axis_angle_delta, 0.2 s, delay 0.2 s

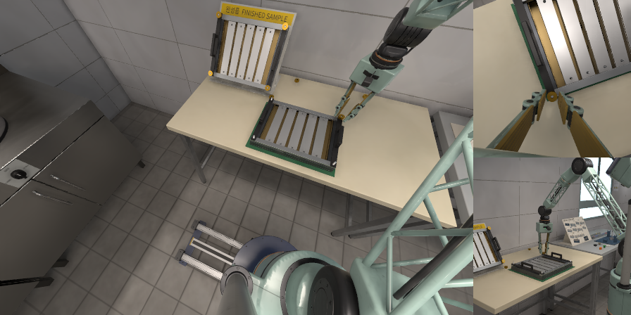R 763 -5 77, 0 0 -100, 47 88 0, 34. Base. Camera 42 236 634, 47 20 -86, 39 -92 0

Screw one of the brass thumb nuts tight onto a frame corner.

rotation: -0.05 -0.01 -1.00 0.2; gripper: 1.6
base: 0.0 0.0 0.0
